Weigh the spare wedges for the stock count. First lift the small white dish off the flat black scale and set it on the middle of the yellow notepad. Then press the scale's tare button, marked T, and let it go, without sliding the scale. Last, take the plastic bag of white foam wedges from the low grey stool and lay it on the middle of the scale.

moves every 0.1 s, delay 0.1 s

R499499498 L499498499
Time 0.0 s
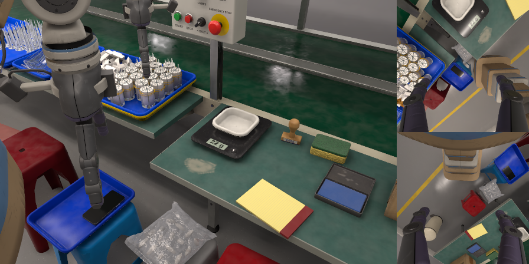C537 R465581342500600500483500598126t500426646i500574647e449510285 L465592447500600500517500402126t500575646i500426647e410516442

hold
L497498501500498499500
L494497505500496498500
L490496510500493498500
L486496513499491498500e485501506
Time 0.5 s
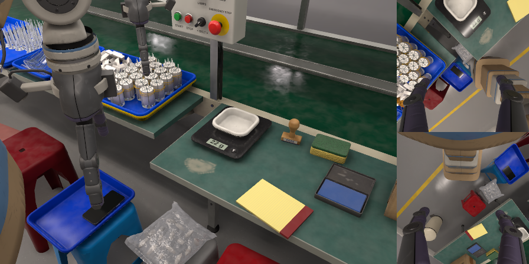C537 R465581342500600500483500598126t500426646i500574647e449510285 L464591449502600500521499402126t500575646i500426647e408517443

L483496516498488497500e479502508
L480497517498486496500e475506510
L478501518497485495500e472510512
L476504517495483495500e469513514
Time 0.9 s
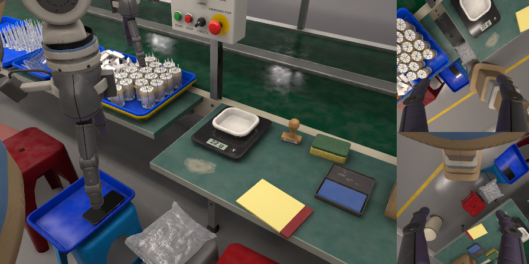C537 R465581342500600500483500598126t500426646i500574647e449510285 L457591456507600497539495408126t500575646i500426647e399518447

L475508515494482495500e469516514
L476513511492482496500e469521515
L478517507491483496500e472526515
L482520504490483496500e474530514
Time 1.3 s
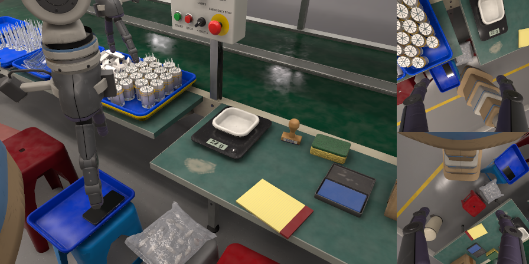C537 R464581342500600500483500598126t500426646i500574647e449510285 L447596462517598489560481423126t500575646i500426647e385526453

L486524500489484496500e477533514
L490527495489486497500e482535513
L496528490490487498500e489536512
L501529485490489499500e494537511
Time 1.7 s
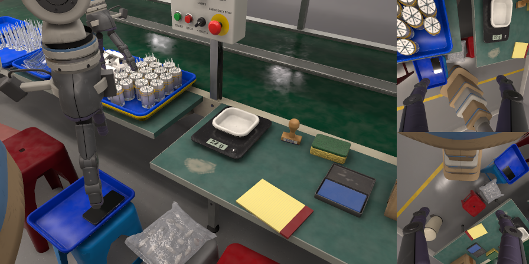C537 R464581342500600500483500598126t500426646i500574647e449510285 L442607462526594478575466443126t500575646i500426647e374540459

L507527482490492500500e501535511
L512525477491494500500e508534510
L517522473492495500500e513533509
L519518471494498500500e518528507
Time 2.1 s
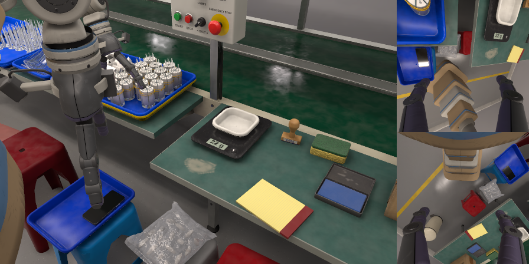C537 R465581342500600500483500598126t500426646i500574647e449510285 L447619454529590468580459457126t500575646i500426647e373555463

L521514470496500501500e524523507
L522510469497501501500e527518505
L521506471499501501500e527512504
L520503473501502501500e528509503
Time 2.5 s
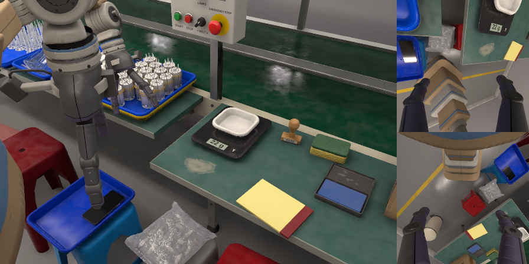C537 R465581342500600500483500598126t500426646i500574647e449510285 L456625441528588462581457460126t500575646i500426647e382565466

Re501500503 L519499478503502500500e527501501
Re500502503 L516498481505502500500e525496500
Re499503503 L515495485506501500500e524492499
L513494488507501500500e521489498
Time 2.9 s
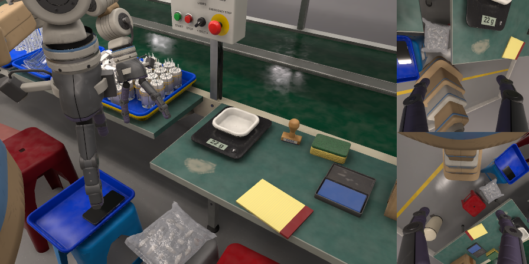C537 R465581341500600500483500598126t500426646i500574647e449510285 L464626432526591466580460456126t500575646i500426647e393566467

L510493492507501500500e518488498
L508493496507500500500e516489497
L507493498507500500500e513488498
L506493499506500499500e510489497
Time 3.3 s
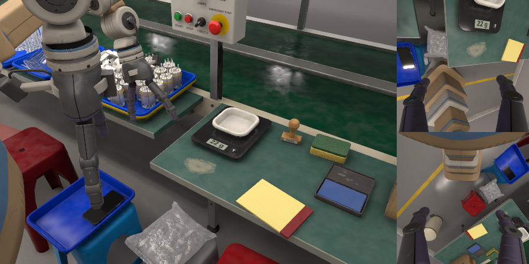C537 R465581342500600500483500598126t500426646i500574647e449510285 L469624430525594475580466451126t500575646i500426647e401561466

L504493499505499499500e508491497
L502495500504499499500e505494498
L501496500503500500500e505494498
L500497499502500500500
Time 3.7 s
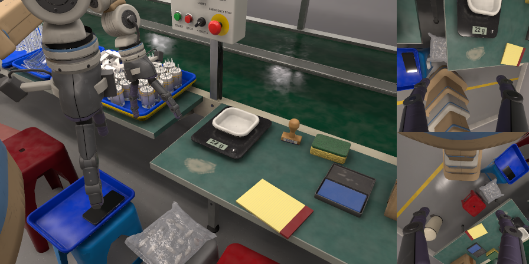C537 R465581342500600500483500598126t500426646i500574647e449510286 L471622431527595482580468450126t500575646i500426647e405557465

hold
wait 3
L499497498
hold
hold
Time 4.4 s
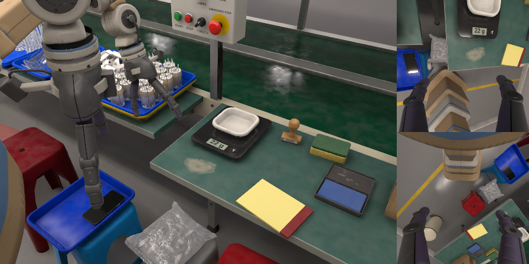C537 R465581342500600500483500598126t500426646i500574647e449510286 L471622430526595483580469449126t500575646i500426647e405556465

hold
L511500503504499500500e512492496
L524502508509498500500e525483491
L534503512513498499500e534479485
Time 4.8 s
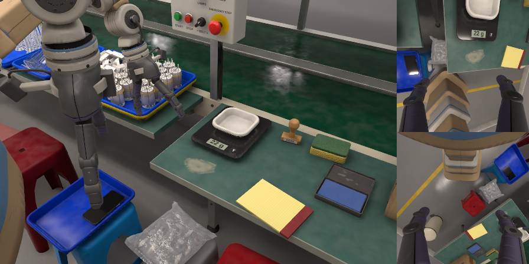C537 R464581342500600500483500598126t500426646i500574647e449510286 L474622432526596487581471449126t500575646i500426647e407555464

L540505514515498499500
L544506516516498499500
L543507516517498499500
L543508516518499498500
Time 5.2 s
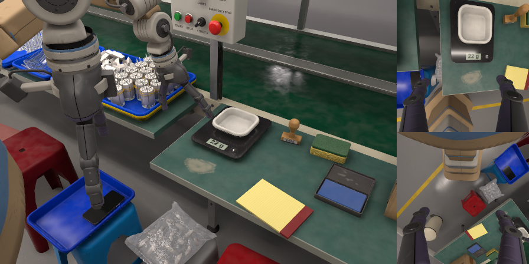C537 R465581342500600500483500598126t500426646i500574647e449510286 L492625439527596509582482446126t500575646i500426647e424548456

L542508515517500498500
L540509515517500498500
L537509514517500498500
L530508511514500498500
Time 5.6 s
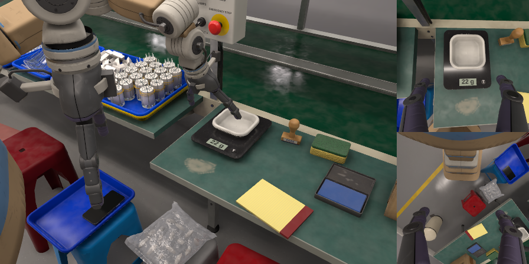C537 R465581341500600500483500598126t500426646i500574647e449510286 L510629447528591532582494444126t500575646i500426647e441548443

L521506507510501498500
L510503503506501498500
hold
hold
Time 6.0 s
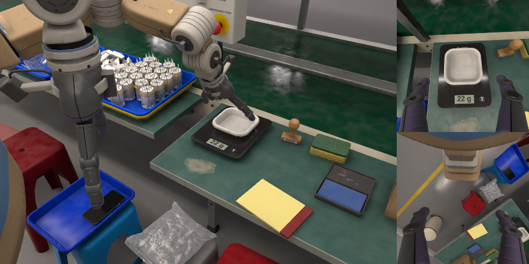C537 R465581342500600500483500598126t500426646i500574647e449510286 L518632450530586542582500443126t500575646i500426647e450552435

L499499498500500500500
hold
hold
L503507506501500499500
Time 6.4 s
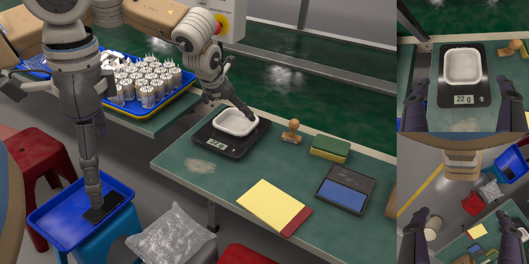C537 R465581342500600500483500598126t500426646i500574647e449510286 L518632450530586542582500443126t500575646i500426647e450552434

L508516513502500499500
L512524517503500498500e508526496
L512528517503500498500e508530496
L509525513502500498500
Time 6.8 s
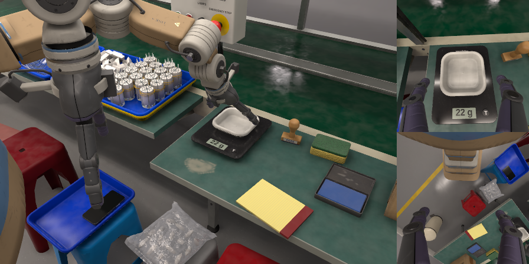C537 R465581342500600500483500598126t500426646i500574647e449510286 L522640456531584545582500443126t500575646i500426647e452558433

L505519508
L502514505
L501512503
L500506500
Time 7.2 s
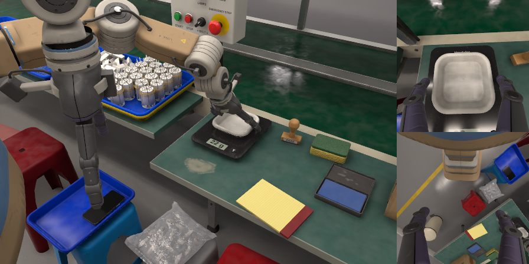C537 R465581341500600500483500598126t500426646i500574647e449510286 L525649460532583546582500443126t500575646i500426647e454566432

hold
L499498499
hold
hold
Lt500495500i500506500
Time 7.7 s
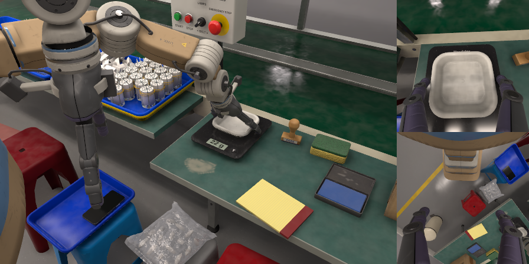C537 R465581342500600500483500598126t500426646i500574647e449510286 L525651460532583546582500443126t500575646i500426647e454568431

Lt500492501i500504501
Lt500495502i500507503
Lt500497500i500504500
Li500502499
Lt500502499i500496499
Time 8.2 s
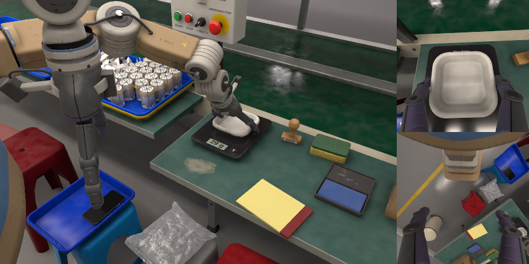C537 R465581342500600500483500598126t500426646i500574647e449510286 L525651460532583546582500443119t500568647i500433648e454568431

Lt500499501i500502502
Lt500494501i500509502
hold
hold
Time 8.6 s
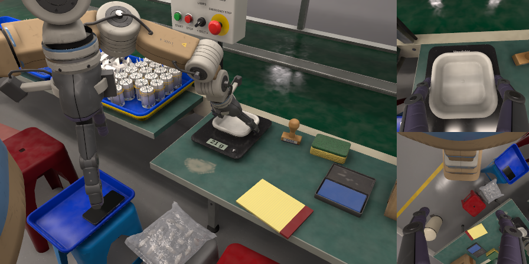C537 R465581342500600500483500598126t500426646i500574647e449510286 L525651460532583546582500443118t500567647i500433648e454568431

L498496497
L500487492501501500500
L502478484501503500500
L505477469500506500500
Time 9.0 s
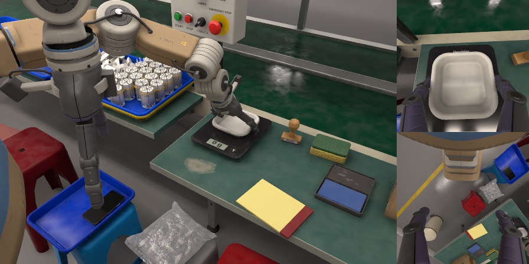C537 R465581342500600500483500598126t500426646i500574647e449510286 L526649459532583546582500442116t500566647i500434648e454566431

L508481456500508500500
L509486449500509500500
L509491448500510500500
L510494447500511500500
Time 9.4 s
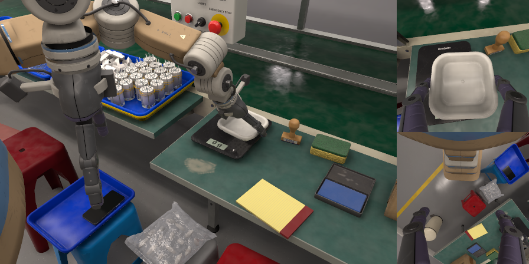C537 R465581341500600500483500598126t500426646i500574647e449510286 L529641442537583542575500434116t500566647i500434648e456561427

L511496446500510500500
L510498447500510500500
L510500447500510500500
L511502446500510500500
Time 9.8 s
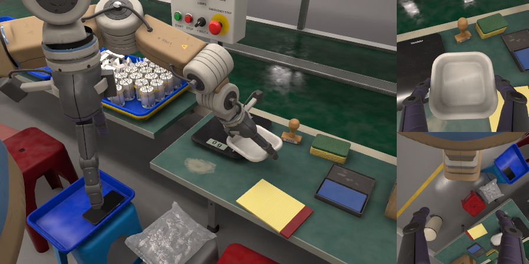C537 R465581341500600500483500598126t500426646i500574647e449510286 L534640420543583536564500423116t500566647i500434648e460560417

L510505446500511500500
L510510449500510500500
L509515453500509500500
L506519463500507499500
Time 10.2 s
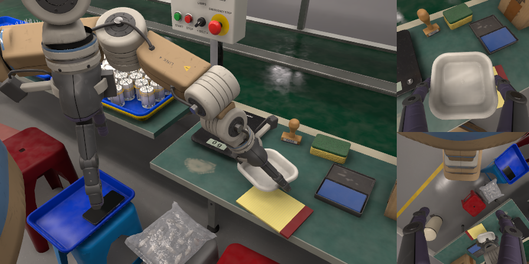C537 R465581341500600500483500598126t500426646i500574647e449510286 L539643397548583529552501414116t500566647i500434648e464563402

L504520476499505499500
L502517488
L500513495
L498506499500501500500
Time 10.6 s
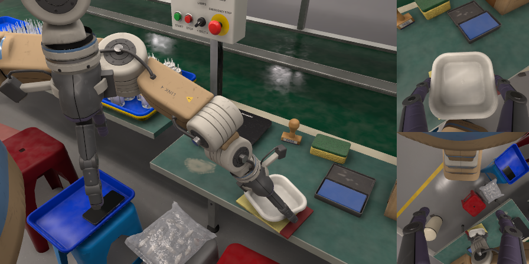C537 R465581341500600500483500598126t500426646i500574647e449510286 L542652385550583525545500411116t500566647i500434648e464571392

hold
hold
hold
hold
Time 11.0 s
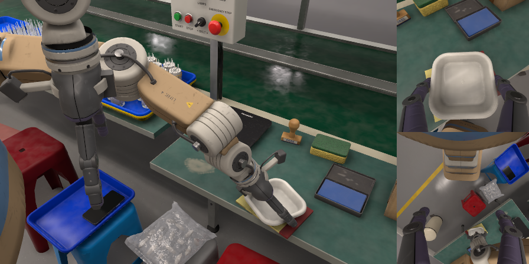C537 R465581341500600500483500598126t500426646i500574647e449510286 L542654385550583525544500410116t500566647i500434648e464572392

L498499501
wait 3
Lt500498501i500503501
Lt500501500i500500501
Lt500502500i500498500
Lt500504500i500496500
Lt500506500i500495500
L499498500
Li500498500
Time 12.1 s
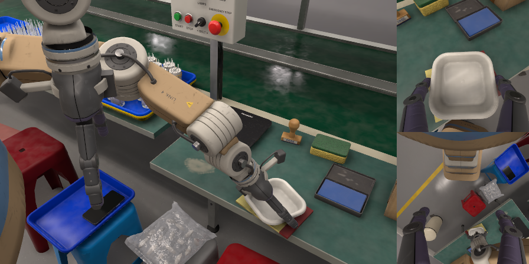C537 R465581341500600500483500598126t500426646i500574647e449510286 L542654385550583525544500410126t500572646i500429647e464572393

Li500499499
L497492501
L494482502501499500500
L490473509502499501500
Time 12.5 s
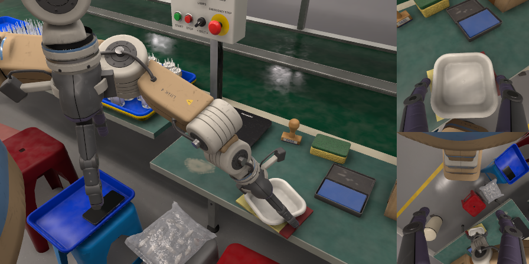C537 R465581341500600500483500598126t500426646i500574647e449510286 L542652386550583525544500410126t500574646i500427647e464571393

L484469521503498502500i500499500
L480471532503497503500
L478477539504496504500
L476483544505496505500
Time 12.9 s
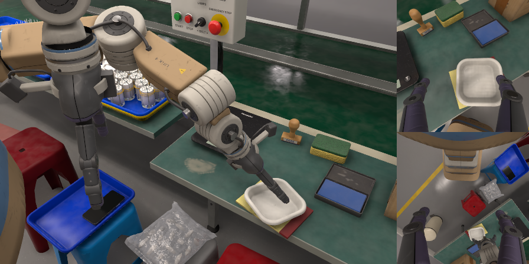C537 R465581341500600500483500598126t500426646i500574647e449510286 L535641396547583530547505412126t500574646i500426647e464561403

L476488545505496505500
L476492545505495505500
L477494545505495505500
L477496545505496505500
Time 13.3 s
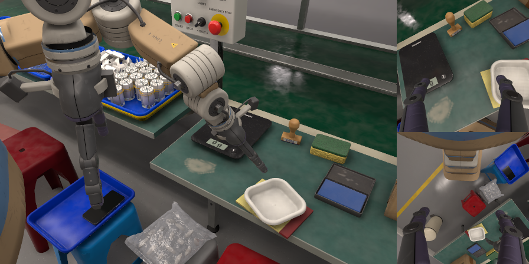C537 R465581342500600500483500598126t500426646i500574647e449510286 L525637416539584538552514416126t500574646i500426647e460556416

L478497544505496505500e490495521
L478499544504495505500e490495519
L478502544504495505500e490499519
L481507537504496504500e492505516
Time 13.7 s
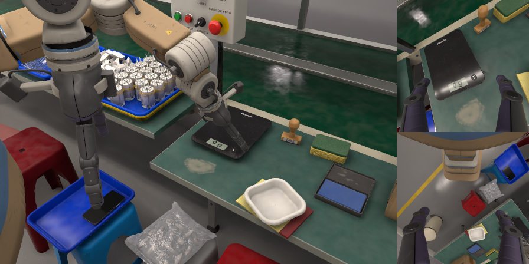C537 R465581341500600500483500598126t500426646i500574647e449510286 L516636436531583546556523420126t500574646i500426647e455553426

R499499499 L486512525503498503500
L492510513502499502500
L496504504
hold
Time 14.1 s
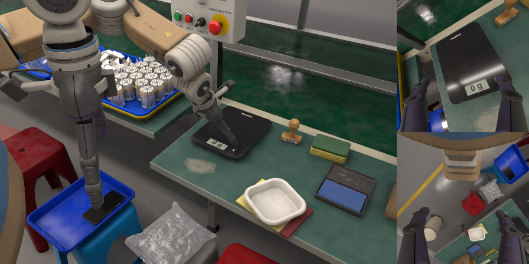C537 R465581342500600500483500598126t500426646i500574647e449510286 L511641445526583549557528423126t500574646i500426647e452555432

L499498499
hold
L499502499
L499509498
L499512498
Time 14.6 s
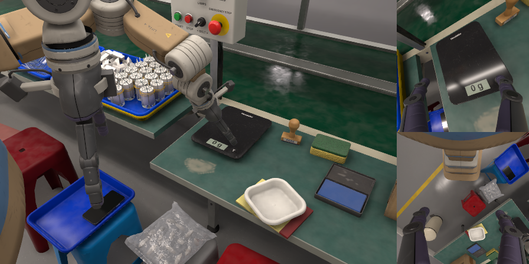C537 R465581342500600500483500598126t500426646i500574647e449510286 L511642446526583549557528423126t500574646i500426647e453556432

L499509499
L499507499
L499506499
L499505499
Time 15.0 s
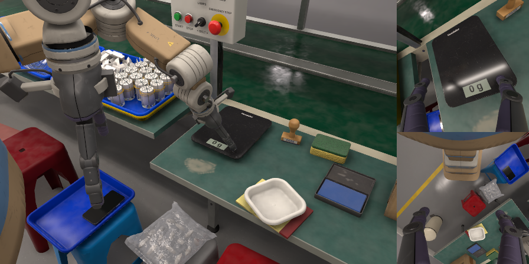C537 R465581342500600500483500598126t500426646i500574647e449510286 L511646445526583549557528423126t500574646i500426647e453559432

hold
Lt500501499
Lt500502499
hold
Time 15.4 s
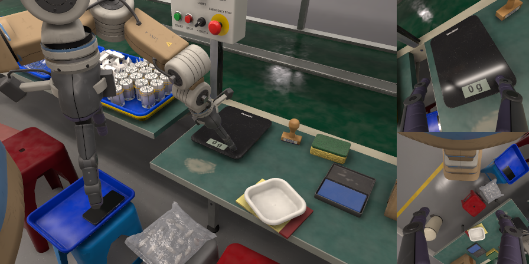C537 R464581342500600500483500598126t500426646i500574647e449510286 L511647445528583548557526422126t500573646i500426647e453559433

L495497497501500502500
L489486493500500502500
L478482486497501502500t500502500
L466488479492503503500t500501500
